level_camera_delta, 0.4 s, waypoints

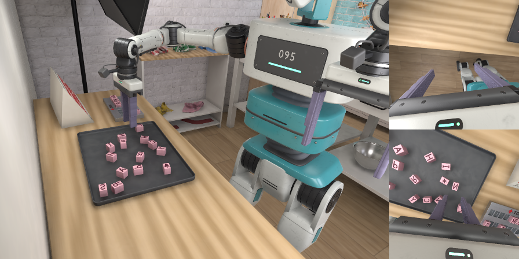R -208 454 878, 0 100 0, -62 0 79, 42. L 304 275 443, 0 100 0, -68 0 73, 128. Base. Camera 530, 3 48 88, 100 -6 0

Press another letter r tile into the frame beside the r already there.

R546506393500570500500 L500500500500500500500
